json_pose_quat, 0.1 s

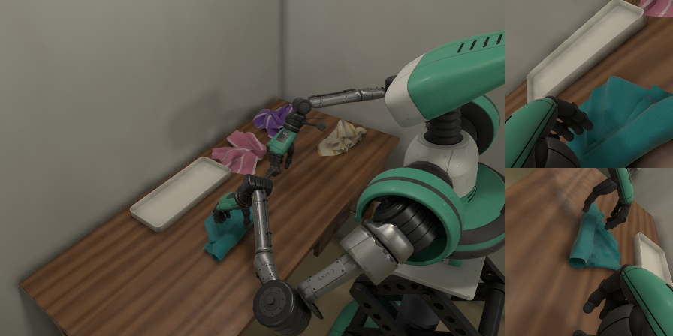R 516 -100 861, 0 -1 -100, 21 98 -1, 12, tips 15 28 124, 15 65 125, 6 44 74, -10 40 66, -22 39 59. L 519 166 838, -4 0 -100, -100 5 4, 59, tips 15 -13 125, 21 -85 126, 4 -88 125, -12 -86 122, -28 -88 109. Base. Camera -20 814 1708, 46 -63 -62, -83 -56 -4
{"right": {"position": [0.516, -0.100, 0.861], "rotation": [0.000, 0.104, 0.995, -0.005], "gripper": 0.012, "thumb": [0.015, 0.028, 0.124], "index": [0.015, 0.065, 0.125], "middle": [0.006, 0.044, 0.074], "ring": [-0.010, 0.040, 0.066], "little": [-0.022, 0.039, 0.059]}, "left": {"position": [0.519, 0.166, 0.838], "rotation": [0.014, 0.689, -0.725, -0.016], "gripper": 0.059, "thumb": [0.015, -0.013, 0.125], "index": [0.021, -0.085, 0.126], "middle": [0.004, -0.088, 0.125], "ring": [-0.012, -0.086, 0.122], "little": [-0.028, -0.088, 0.109]}, "base": [0.000, 0.000, 0.000]}

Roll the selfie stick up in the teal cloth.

{"right": {"thumb": [0.015, 0.027, 0.124], "little": [-0.021, 0.039, 0.059]}, "left": {"position": [0.518, 0.165, 0.828], "rotation": [0.017, 0.685, -0.728, -0.025], "gripper": 0.058, "thumb": [0.015, -0.008, 0.125], "index": [0.022, -0.085, 0.126], "middle": [0.004, -0.085, 0.125]}}
